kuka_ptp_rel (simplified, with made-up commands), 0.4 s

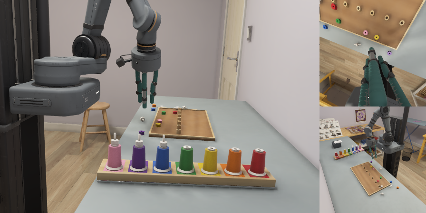R joints -64 86 5 142 12 50 -115, 326 156 110, -1 33 -95, 85 -49 -18, 35. Torso joints 708. Base. Camera 431 -924 335, -5 97 -22, 100 6 5

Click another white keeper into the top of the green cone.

PTP_REL {A1 -20.58, A2 -5.29, A3 5.63, A4 -6.19, A5 -9.25, A6 -11.11, A7 25.90}
SET_torso({t1 2.2})
